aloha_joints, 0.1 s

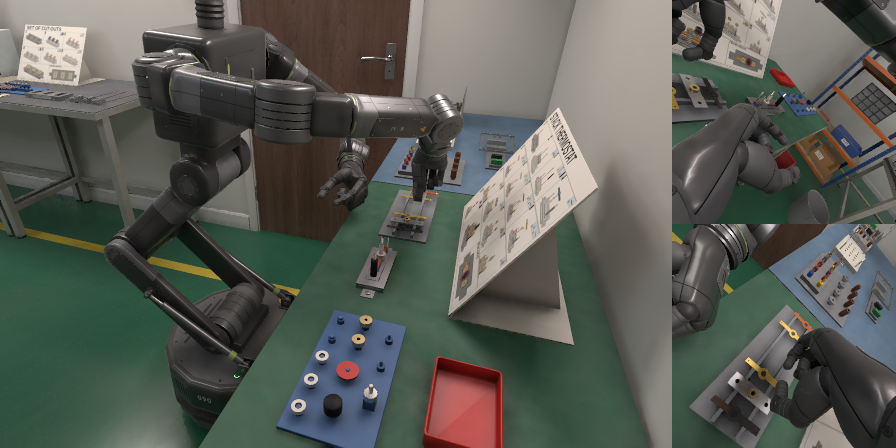R joints 94 22 -98 64 119 -70 -62, 549 -76 56, -1 -17 -98, -15 97 -17, 7, tips 18 31 106, 18 63 108, 6 44 75, -10 40 66, -21 39 60. L joints 53 27 -80 104 75 -10 60, 368 -152 70, -42 -88 -21, -90 43 0, 19, tips 15 -23 125, 15 -71 125, 6 -44 74, -10 -40 66, -21 -39 60. Torso joints 253. Base. Camera 628 -962 491, -25 83 -50, 95 30 1
[0.919, 0.472, -1.393, 1.823, 1.307, -0.169, 1.042, 0.20, 0.015, -0.023, 0.125, 0.015, -0.071, 0.125, 0.006, -0.044, 0.074, -0.010, -0.040, 0.066, -0.021, -0.039, 0.060, 1.643, 0.383, -1.718, 1.119, 2.069, -1.218, -1.090, 0.08, 0.018, 0.031, 0.106, 0.018, 0.063, 0.108, 0.006, 0.044, 0.075, -0.010, 0.040, 0.066, -0.021, 0.039, 0.060, 0.253, 0.000, 0.000, 0.000]

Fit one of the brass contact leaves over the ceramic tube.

[0.920, 0.471, -1.394, 1.823, 1.307, -0.168, 1.041, 0.21, 0.015, -0.023, 0.125, 0.014, -0.071, 0.125, 0.006, -0.044, 0.075, -0.010, -0.041, 0.066, -0.021, -0.039, 0.060, 1.639, 0.383, -1.718, 1.116, 2.067, -1.217, -1.094, 0.08, 0.018, 0.031, 0.106, 0.018, 0.064, 0.108, 0.006, 0.044, 0.075, -0.010, 0.040, 0.067, -0.020, 0.039, 0.060, 0.253, 0.000, 0.000, 0.000]
